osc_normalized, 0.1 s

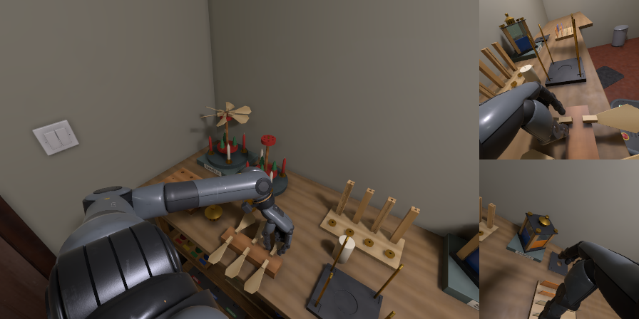R 549 -256 1149, 0 0 -100, 100 0 0, 96, tips 17 -13 122, 29 106 123, 6 107 125, -18 107 121. L 406 309 873, -29 -13 -95, -63 77 9, 8, tips 17 -29 124, 25 -64 125, 6 -44 75, -13 -40 67. Base. Head 54 36. Camera 102 71 1471, 48 65 -59, 81 -59 0

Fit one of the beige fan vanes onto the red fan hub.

[0.000, 0.000, 0.000, 0.000, 0.000, 0.000, -1.00, 0.000, 0.000, 0.000, 0.000, 0.000, 0.000, 0.000, 0.000, 0.000, 0.000, 0.000, 0.000, -0.002, 0.002, -0.002, 0.000, 0.000, 0.000, 0.80, 0.000, 0.000, 0.000, 0.000, 0.000, 0.000, 0.000, 0.000, 0.000, 0.000, 0.000, 0.000, 0.000, 0.000, 0.000, 0.000, 0.000]
